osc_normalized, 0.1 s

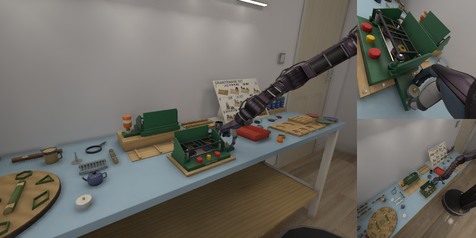R 510 144 27, 0 0 -100, 100 8 0, 35, tips 12 16 104, 20 63 106, 5 63 105, -8 34 54, -18 33 49. Base. Camera 281 834 355, 55 -78 -29, -82 -57 -1

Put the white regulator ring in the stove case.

[0.005, -0.006, 0.044, 0.000, 0.000, 0.000, 0.14, 0.000, 0.000, 0.000, 0.000, 0.000, 0.000, 0.000, 0.000, 0.000, 0.000, 0.000, 0.000, 0.000, 0.000, 0.000, 0.000, 0.000, 0.000]
